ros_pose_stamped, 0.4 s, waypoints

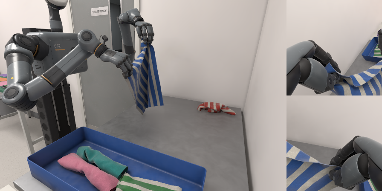R 562 -26 1124, 18 49 -85, 98 -13 14, 0, tips 17 45 121, 24 57 125, 6 55 123, -13 52 121. L 555 153 1257, 28 -17 -94, -81 48 -33, 0, tips 17 -47 120, 24 -57 124, 6 -56 124, -13 -53 121. Base. Camera 977 -627 1260, -46 83 -32, 87 48 0
right_pose: {position: {x: 0.5620, y: -0.0257, z: 1.1236}, orientation: {x: -0.712, y: -0.647, z: -0.243, w: 0.126}}
right_gripper: {position: 0.0000}
right_thumb: {thumb_x: 0.0170, thumb_y: 0.0452, thumb_z: 0.1208}
right_index: {index_x: 0.0243, index_y: 0.0565, index_z: 0.1246}
right_middle: {middle_x: 0.0056, middle_y: 0.0552, middle_z: 0.1232}
right_ring: {ring_x: -0.0130, ring_y: 0.0515, ring_z: 0.1210}
left_pose: {position: {x: 0.5552, y: 0.1531, z: 1.2567}, orientation: {x: -0.490, y: 0.856, z: -0.147, w: 0.081}}
left_gripper: {position: 0.0000}
left_thumb: {thumb_x: 0.0172, thumb_y: -0.0466, thumb_z: 0.1203}
left_index: {index_x: 0.0244, index_y: -0.0572, index_z: 0.1241}
left_middle: {middle_x: 0.0056, middle_y: -0.0564, middle_z: 0.1236}
left_ring: {ring_x: -0.0131, ring_y: -0.0531, ring_z: 0.1213}
base: {forward: 0.0000, left: 0.0000, turn_left: 0.000}

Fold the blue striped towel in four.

right_pose: {position: {x: 0.5568, y: -0.0547, z: 1.1604}, orientation: {x: -0.713, y: -0.675, z: -0.183, w: 0.045}}
right_thumb: {thumb_x: 0.0196, thumb_y: 0.0594, thumb_z: 0.1146}
right_index: {index_x: 0.0233, index_y: 0.0437, index_z: 0.1192}
right_middle: {middle_x: 0.0056, middle_y: 0.0518, middle_z: 0.1218}
right_ring: {ring_x: -0.0131, ring_y: 0.0514, ring_z: 0.1210}
left_pose: {position: {x: 0.5523, y: 0.1535, z: 1.2439}, orientation: {x: -0.574, y: 0.803, z: -0.131, w: 0.091}}
left_thumb: {thumb_x: 0.0195, thumb_y: -0.0588, thumb_z: 0.1148}
left_index: {index_x: 0.0235, index_y: -0.0452, index_z: 0.1192}
left_middle: {middle_x: 0.0056, middle_y: -0.0524, middle_z: 0.1214}
left_ring: {ring_x: -0.0133, ring_y: -0.0538, ring_z: 0.1213}
